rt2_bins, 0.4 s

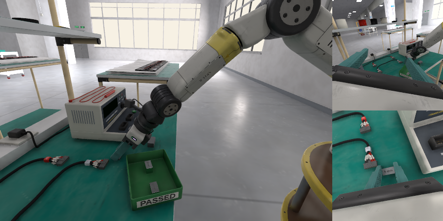R 854 -158 17, 63 -3 -78, -4 -100 0, 34. L 538 236 326, 85 -51 -7, -51 -79 -34, 110. Camera 659 287 365, 6 -93 -37, -100 -8 3

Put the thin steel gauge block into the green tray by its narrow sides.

0 126 131 150 128 128 128 254 128 128 128 128 128 128 0
